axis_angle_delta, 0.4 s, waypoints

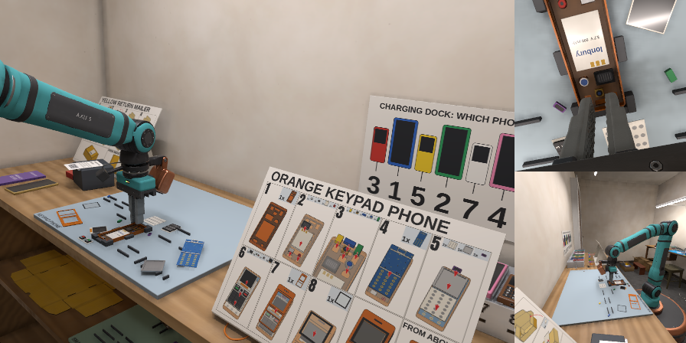R 525 90 47, 0 0 -100, 5 100 0, 12. Base. Camera -113 -776 496, 77 57 -28, 61 -79 5

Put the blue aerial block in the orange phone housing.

position: 1.6 4.8 1.6; rotation: 0.00 0.01 -1.00 5.8; gripper: 1.9
base: 0.0 0.0 0.0
